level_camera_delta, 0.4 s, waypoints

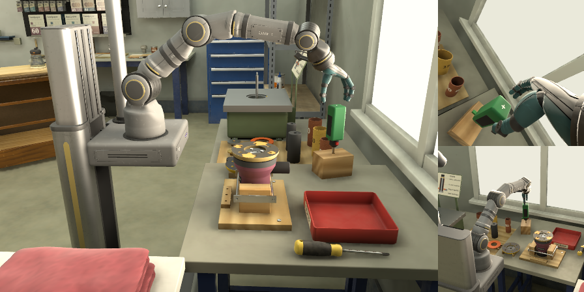R 348 273 1155, 1 100 1, 97 -2 23, 64, tips 13 1 104, 18 77 105, 3 77 105. Base. Camera 521, -1 34 94, 100 2 0

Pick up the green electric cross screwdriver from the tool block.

R506501503500499499499t500500500i500500500m500500500 B500500500
